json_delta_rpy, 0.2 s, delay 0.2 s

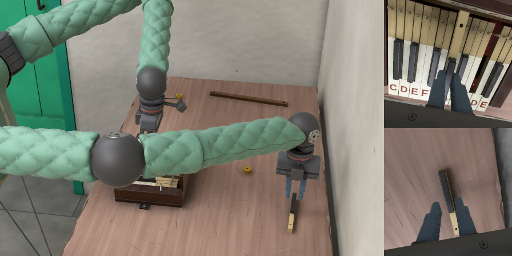R 1012 -46 59, 0 0 -100, 100 -9 0, 23. L 596 68 101, -3 0 -100, -1 -100 0, 10. Base. Camera 892 -1284 1024, -11 84 -53, 99 13 1

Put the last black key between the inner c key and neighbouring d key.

{"right": {"position": {"x": -0.8, "y": -0.6, "z": -7.7}}, "left": {"position": {"x": 0.4, "y": 0.6, "z": -6.2}, "rotation": {"roll": -0.5, "pitch": 0.1, "yaw": 0.0}, "grip": 0.00}}
